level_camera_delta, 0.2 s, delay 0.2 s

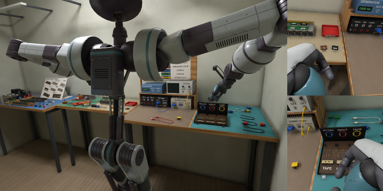R 411 338 1083, -59 80 8, 54 31 79, 10, tips 24 37 133, 26 80 135, 9 54 93. L -342 340 1412, 46 80 -39, -23 -32 -92, 22, tips 24 -29 133, 25 -88 135, 9 -54 93. Base. Camera 1383, -1 24 97, 100 6 0

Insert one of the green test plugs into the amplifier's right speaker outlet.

R500500500500500500501t500500500i500500500m500500500 L500500500500500500501t500500500m500500500 B508497467
